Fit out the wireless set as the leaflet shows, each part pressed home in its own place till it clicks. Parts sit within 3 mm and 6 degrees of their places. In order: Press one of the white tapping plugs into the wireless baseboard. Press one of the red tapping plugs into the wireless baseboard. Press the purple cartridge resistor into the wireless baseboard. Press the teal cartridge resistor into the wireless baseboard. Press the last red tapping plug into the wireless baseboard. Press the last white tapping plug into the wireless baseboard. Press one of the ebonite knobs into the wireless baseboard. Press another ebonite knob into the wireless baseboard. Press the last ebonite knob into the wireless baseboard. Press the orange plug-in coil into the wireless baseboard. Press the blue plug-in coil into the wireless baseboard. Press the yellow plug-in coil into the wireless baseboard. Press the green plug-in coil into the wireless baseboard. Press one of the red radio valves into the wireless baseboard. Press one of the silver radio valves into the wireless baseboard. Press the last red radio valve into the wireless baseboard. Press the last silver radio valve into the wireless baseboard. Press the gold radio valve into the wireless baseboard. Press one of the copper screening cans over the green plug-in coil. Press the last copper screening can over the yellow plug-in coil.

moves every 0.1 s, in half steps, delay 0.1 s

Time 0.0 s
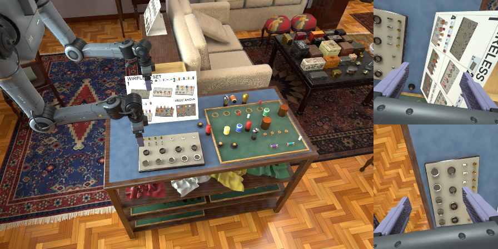C549 R446739442500600500482500598094e357691428 L449728526500600500483500598094e360685542

hold
R509492495499498496500
R523478484493494490500
R533468477492492486500
R539462475492492483500
R542456475489490480500
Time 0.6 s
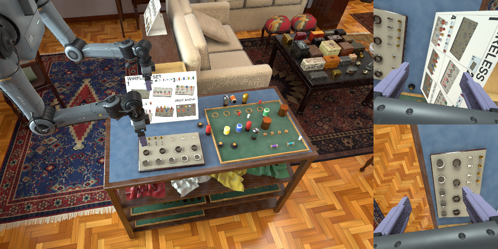C549 R453733437510599495478507597094e359691423 L449728526500600500483500598094e360685542

R545450475488488478500
R546444474487486477500
R545440475487486477500
R543436479487486477500
R542432483485484475500
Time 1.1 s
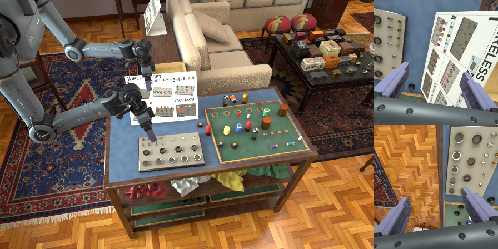C549 R464719431530594486470523592094e363689413 L449728526500600500482500598094e360685542

R539430486485482475500
R537428487484480477500
R533428491484480477500
R528428495484480477500
R523430498484480477500
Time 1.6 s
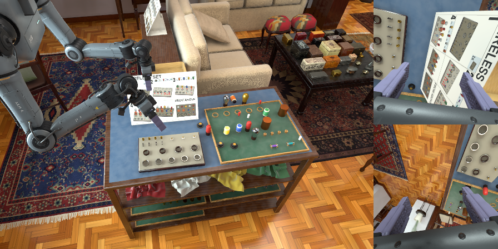C549 R474699428553582480462544581094e369685399 L449728526500600500482500598094e360685542

R518432502485478478500
R514434506484478480500
R510436510484478480500
R507440510484480482500
R501446513485480484500
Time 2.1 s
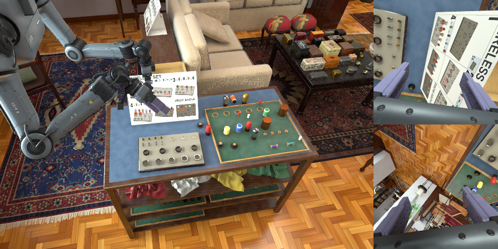C549 R478681429572566481458564564094e374677385 L449728526500600500482500598094e360685542

R497450514486478485500
R494454514485480487500
R492460515486482488500
R491462514488482490500
R487470515488482490500
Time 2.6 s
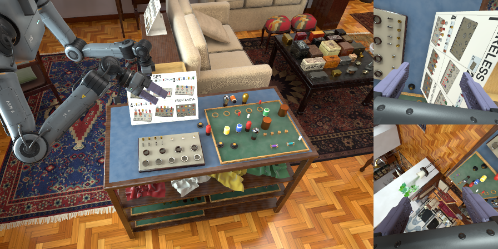C549 R477668433583554487456577546094e377668374 L449728526500600500482500598094e360685542

R488474514489484491500
R491476511489486494500
R488482514490488495500
R491488508493492495500
hold
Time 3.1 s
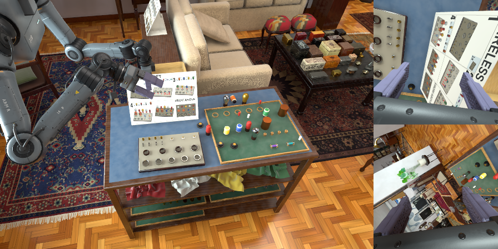C549 R473661436588547493457584531094e378661368 L449728526500600500482500598094e360685542

hold
hold
R500500500
B501501498
B503503493
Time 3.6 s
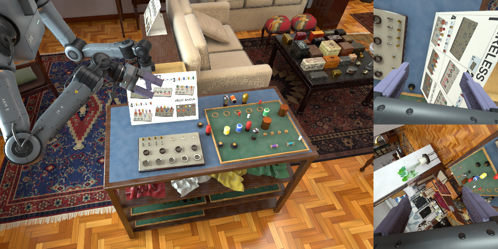C549 R473661436588547493457585531094e379659366 L449728526500600500483500598094e360685542

B505505487
B508508480
B511511473
B515514466
B517516460
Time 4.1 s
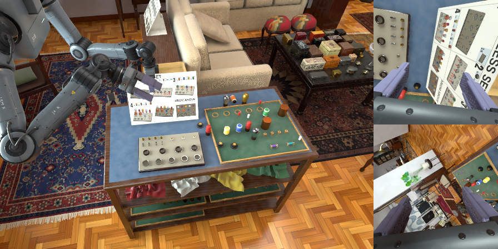C549 R473661431587547487459585534094e374659367 L455728522500600500490500599094e366685544

B519518454
B522519449
B524521444
B526524439
B528525435
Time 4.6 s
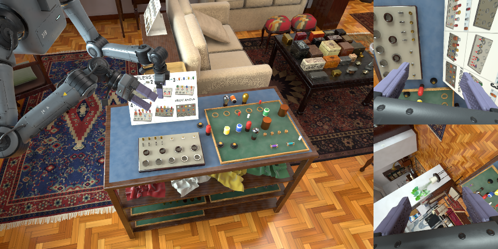C549 R469661414582547469467585542094e359659374 L471728507500600500512500599094e391685548

B530526430
B532528427
B533529424
B534530422
B535530419
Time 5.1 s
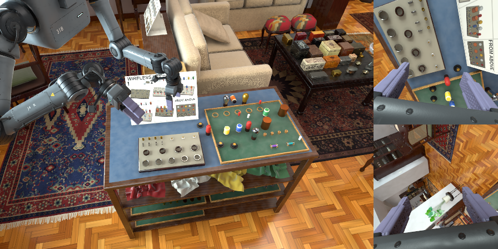C549 R461661397572547449479585549094e345659384 L486728486500600500536500593094e416685546

B536531418
B536531417
B536531417
B536531417
B536531417
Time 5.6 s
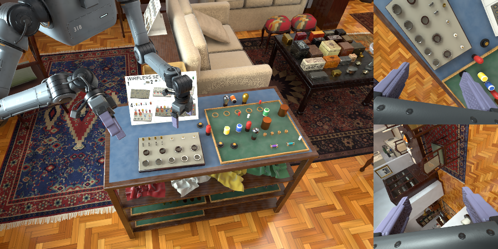C549 R445661379552547429495585553094e331659403 L497728456500600500563500577094e448685535

B536531419
B535530421
B533529424
B531527426
B530526430
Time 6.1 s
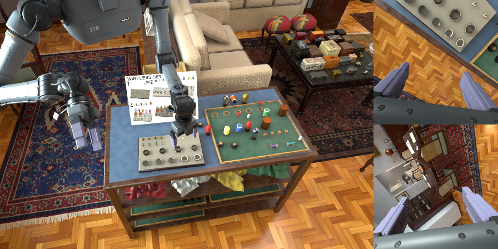C549 R425661367529547417511585552094e324659424 L498728424500600500584500555094e475685514

B529525434
B527524438
B524522443
B522520448
B519518453
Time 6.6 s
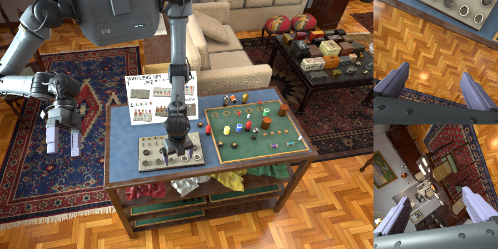C549 R407661362508547412524585548094e322659443 L491728401500600500594500533094e492685492

B517516459
B514514466
B512511472
B509506479
B506502485
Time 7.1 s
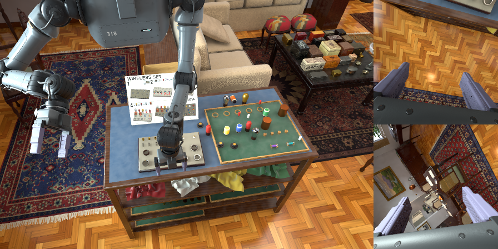C549 R396661361496547412530585544094e324659454 L485728388500600500598500520094e498685478

B503500492
hold
hold
hold
R500504500e500504500 L500504500
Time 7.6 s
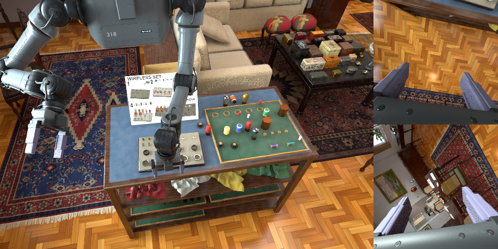C549 R394661361494547412531585543094e323659455 L483728386500600500598500518094e498685475

R500512500e500512500 L500512500e500512500
R500522500e500524500 L500522500e500522500
R500532500e501534501 L500532500e500532500
R500540500e497534497 L500540500e500538500
R500548500e486520491 L500548500e500540500
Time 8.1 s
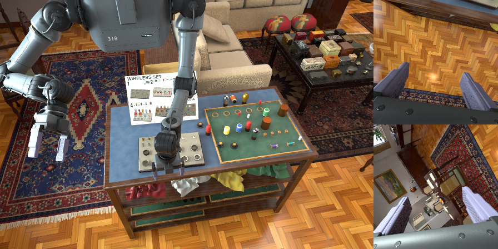C549 R394667361494547412531585543094e323663455 L483734386500600500598500518094e498689475

R500550500e486516491 L500548500e500542500
R500548500e493528495 L500546500e500542500
R501542501e500540500 L500542500e500542500
R500540500e501544501 L500540500e500542500
R500540500e501542501 L500540500e500542500
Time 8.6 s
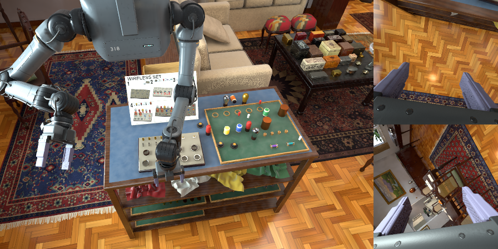C549 R394680361494547412531585543094e320670454 L483747386500600500598500518094e498701475

R500542500e499538499 L500542500e500540500
R500542500e500540500 L500540500e500540500
R500538500e503548503 L500538500e500540500
R501540501e501546501 L500540500e500542500
R500542500e499538499 L501542501e500542500
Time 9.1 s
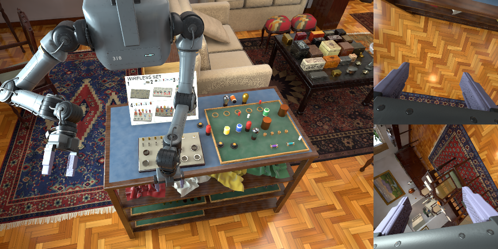C549 R394691361494547412531585543094e320682454 L483758386500600500598500518094e498712475

R499540499e500542500 L500540500e500540500
R500540500e500542500 L500540500e500540500
R501542501e499540499 L500540500e500540500
R500540500e499538499 L500542500e500540500
R500540500e500540500 L500540500e500540500
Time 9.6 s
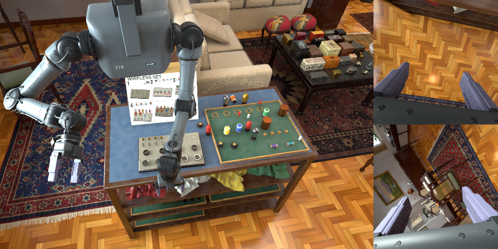C549 R394702361494547412531585543094e320693454 L483769386500600500598500518094e498723475

R500538500e503546503 L500538500e500540500
R500538500e501544501 L500538500e500540500
R500542500e499538499 L500540500e500540500
R499540499e500540500 L500540500e500540500
R500540500e501542501 L500540500e500540500
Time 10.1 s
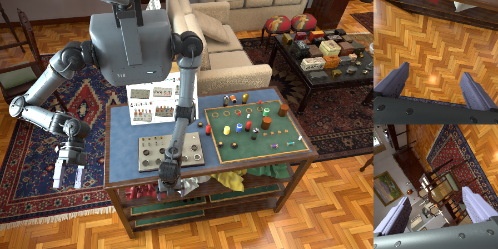C549 R394714361494547412531585543094e320704454 L483780386500600500598500518094e498735475

R501536501e507552505 L500536500e500540500
R500528500e518570511 L500528500e500540497
R500518500e517554509 L500518500e499528499
Re506520503 Le500512500
R499500499
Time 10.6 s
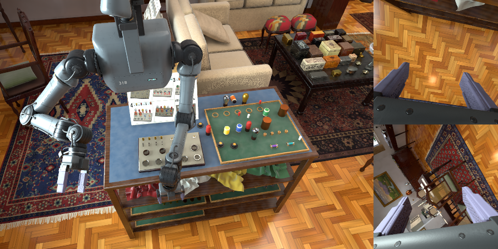C549 R394721361494547412531585543094e323719456 L483788386500600500598500518094e498745475

hold
hold
hold
L527492491496500501464
L556482481492500500500
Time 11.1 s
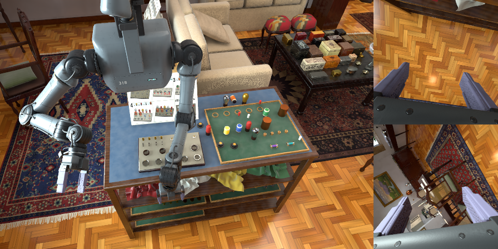C549 R394721361494547412531585543094e323719455 L483788386500600500598500518094e498745475

L583484478489500500500
L597492478486500499500
L603498481486500499500
L605500484486500497500
L608498487486500494500
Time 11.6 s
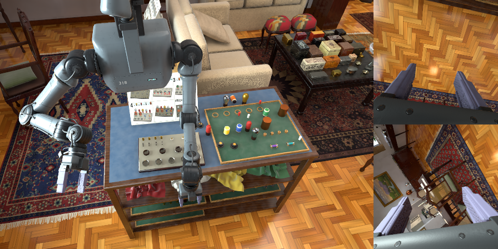C549 R394721361494547412531585543094e323719455 L508785380500599488598502518064e504745476

L609500494489500494500
L608502501490500493500
L606502506490500493500
L606500511492498491500
L607502516493498493500
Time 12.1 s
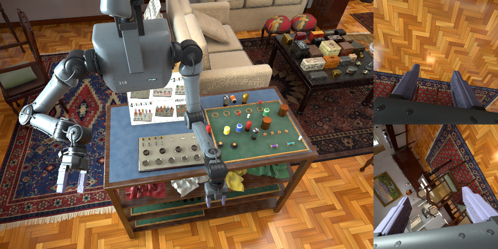C549 R394721361494547412531585543094e323719456 L538785379505597478598498518058e511746477

L607502521495498491500
L604500524498500491500
L602502531498500491500
L602502534499498493500
L599502542502498493500
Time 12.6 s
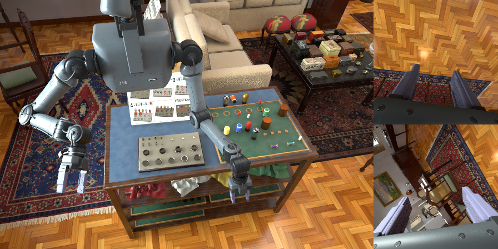C549 R394721361494547412531585543094e323719456 L567785386513596474598492518058e519746479

L599500545502498493500
L596502550505500493500
L593502553506500495500
L591502557504498496500
L588502560506498497500
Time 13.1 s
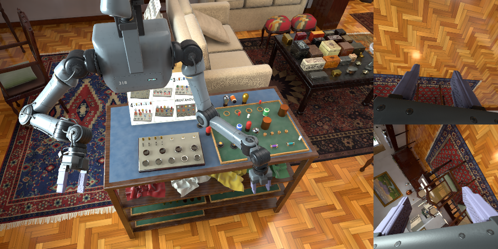C549 R394721361494547412531585543094e323719456 L596786400518596478597486519058e529744482

L585502566507498499500
L582500568507500499500
L576502574508500500500
L575502578510500502500
L573502579511498503500
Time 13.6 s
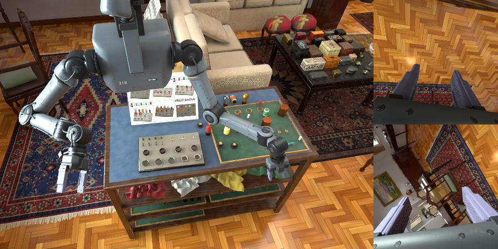C549 R394721361494547412531585543094e323719456 L616786417519597484597484518058e537741483

L569502581510498505500
L565500585508500506500
L560502589508500506500
L557502591508500506500
L554502591508500509500
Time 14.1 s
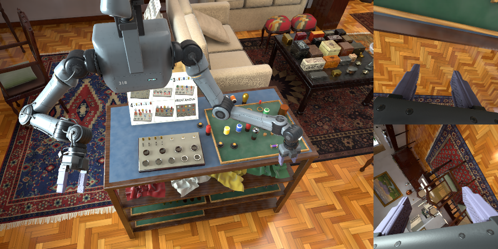C549 R394721361494547412531585543094e323719456 L635787440514599493598488518058e549736487

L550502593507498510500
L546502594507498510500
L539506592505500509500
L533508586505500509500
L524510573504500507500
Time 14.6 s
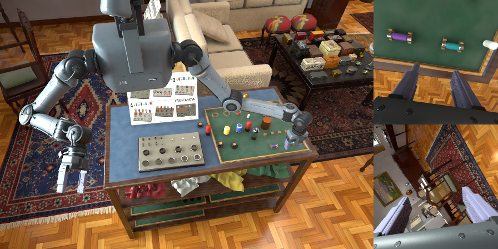C549 R394721361494547412531585543094e323719456 L648788466504600498598496517058e560729494

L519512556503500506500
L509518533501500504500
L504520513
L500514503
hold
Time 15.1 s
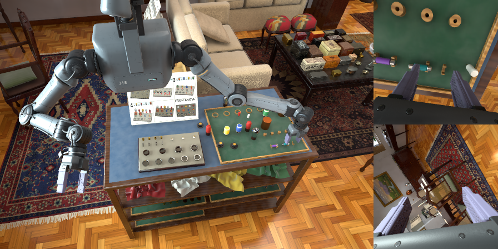C549 R394721361494547412531585543094e323719455 L651792476500600500598500517058e567724499

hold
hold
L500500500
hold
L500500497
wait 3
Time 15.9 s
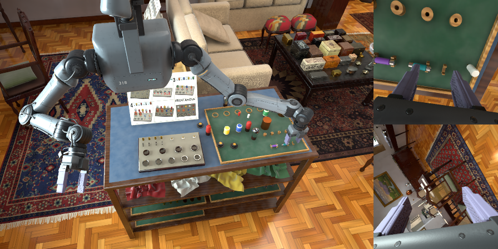C549 R394721361494547412531585543094e323719455 L651792476500600500598500517058e567724499

L506476500496490498470
L510454502492482497500
L518454508490476495500
L525466512489472494500
L531478515487472495500
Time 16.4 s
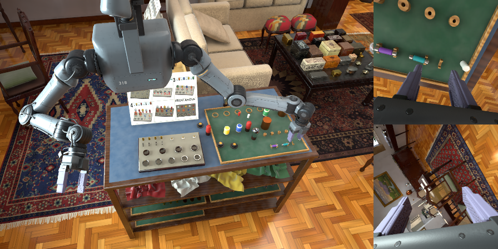C549 R394721361494547412531585543094e323719455 L654785476503600495596499529042e565725498

L533488515487472495500
L535494517488470492500
L533500518488470492500
L530508518489472494500
L526514514490476495500
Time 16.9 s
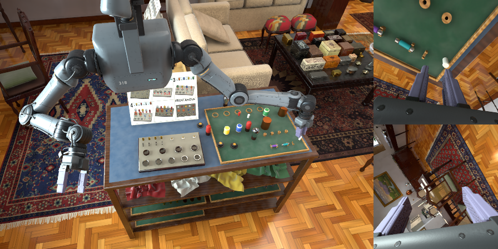C549 R394721361494547412531585543094e323719455 L662782481511598485584499555028e568723499

L515520508494486497500
L506520503497494497500
L500512500
hold
hold
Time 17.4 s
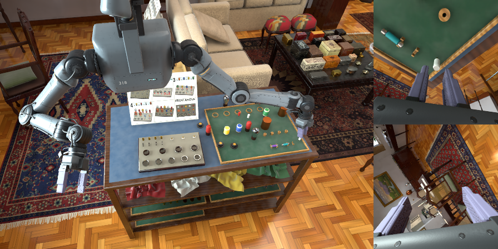C549 R394721361494547412531585543094e323719455 L666786483516597481577500564028e569722500

hold
L501518501
L501536501
L500536503
L500526500
